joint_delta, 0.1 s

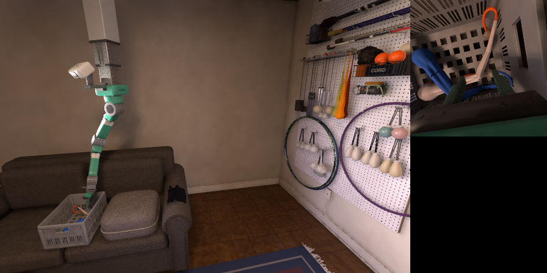R joints 90 40 -139 69 16 -47 -70, 254 -188 594, 11 -26 -96, -92 -39 0, 60. Torso joints 295. Base. Camera 1293 1149 1552, -92 -27 -27, -27 96 -2

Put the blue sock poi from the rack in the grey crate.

R534566482639517426510500
